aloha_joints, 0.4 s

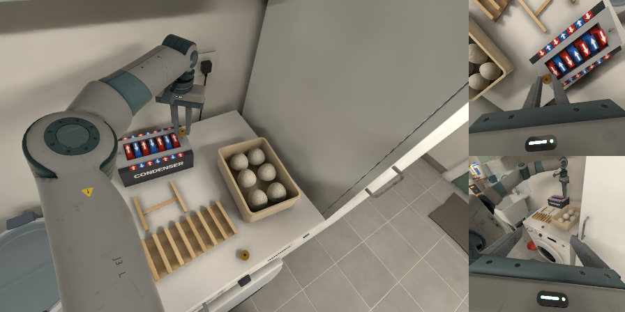R joints 15 65 36 129 -46 86 4, 362 -314 341, 23 87 -43, 85 -40 -34, 128. L joints 104 32 -110 59 107 -86 19, 765 328 130, 0 1 -100, 9 100 1, 25. Torso joints 661. Base. Camera 241 261 701, 59 -14 -79, -4 -99 14
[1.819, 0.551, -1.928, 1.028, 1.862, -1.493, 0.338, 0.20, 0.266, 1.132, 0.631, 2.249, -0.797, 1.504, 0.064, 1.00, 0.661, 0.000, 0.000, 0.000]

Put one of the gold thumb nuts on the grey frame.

[1.797, 0.551, -1.921, 1.016, 1.862, -1.480, 0.329, 0.09, 0.266, 1.132, 0.631, 2.249, -0.797, 1.504, 0.064, 1.00, 0.661, 0.000, 0.000, -0.001]
